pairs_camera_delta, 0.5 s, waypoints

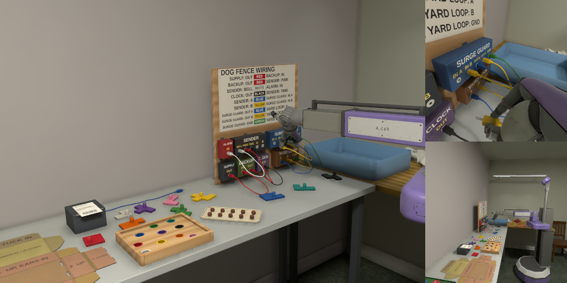R 335 22 1837, -33 77 55, 76 -13 64, 0, tips 16 37 122, 16 60 122, 7 32 69, -8 29 64, -17 31 57. Base. Camera 626, -3 -97 -22

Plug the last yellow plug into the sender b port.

position x=-52 y=+0 z=+52 rotation rx=+0.6 ry=+10.3 rz=+1.9 thumb thumb_x=+2 thumb_y=+15 thumb_z=-6 index index_x=+2 index_y=-13 index_z=-3 middle middle_x=+0 middle_y=+1 middle_z=+2 ring ring_x=+0 ring_y=+0 ring_z=+0 little little_x=+0 little_y=+0 little_z=+1 | base forward=+0 left=+0 turn_left=+0.0
